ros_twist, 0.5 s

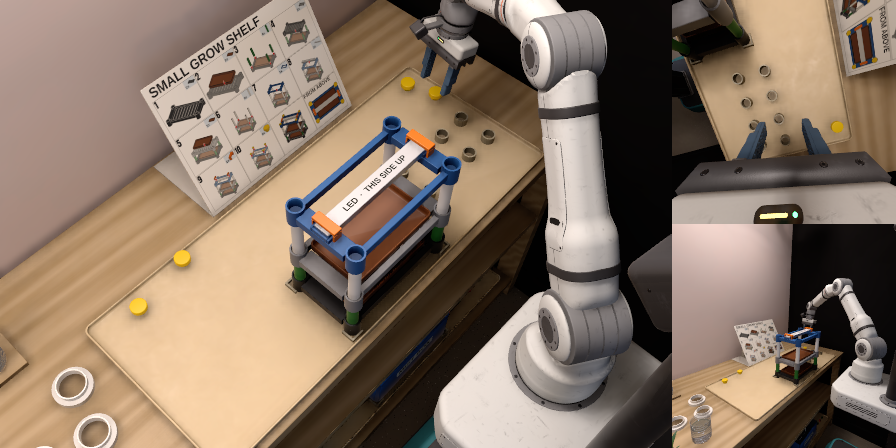R 585 -286 184, 2 18 -98, 99 -16 -1, 50. Base. Camera -27 625 1286, 39 -40 -83, -71 -70 0

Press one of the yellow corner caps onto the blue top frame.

twist: {linear: {x: 0.091, y: -0.149, z: -0.153}, angular: {x: -0.25, y: 0.04, z: -0.13}}
gripper: {position: 0.050}
cmd_vel: {linear: {x: 0.000, y: 0.000}, angular: {z: 0.000}}
